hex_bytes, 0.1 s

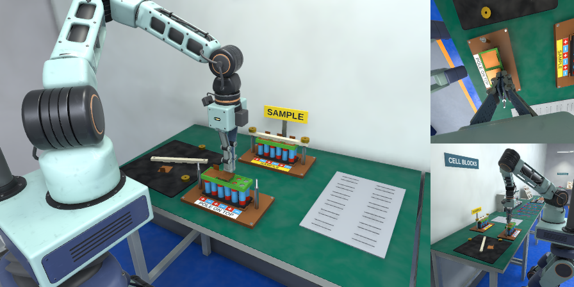R 14 409 707, -1 100 1, 57 0 82, 0. Base. Camera 1300, -3 44 90, 100 6 0

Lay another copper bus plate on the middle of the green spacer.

800800819800800800FFE800800800
